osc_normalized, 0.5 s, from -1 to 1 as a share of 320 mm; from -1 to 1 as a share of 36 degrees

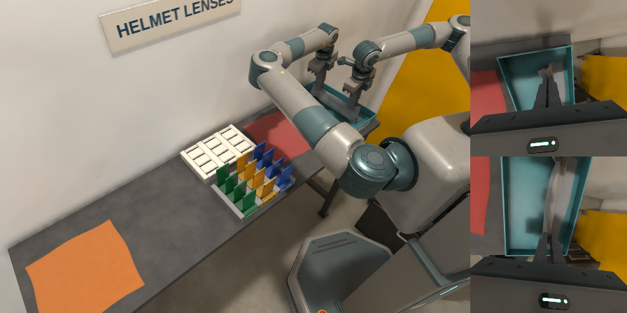R 518 -62 79, 9 -20 -98, 40 -89 22, 8. L 675 9 78, 9 -20 -98, 40 -89 21, 2. Base. Camera -247 659 829, 63 -18 -76, -26 -97 1

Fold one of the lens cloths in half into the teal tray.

[-0.033, 0.078, -0.066, -0.148, -0.067, 0.000, 0.94, -0.037, 0.077, -0.066, -0.148, -0.067, 0.002, 0.98, 0.000, 0.000, 0.000]
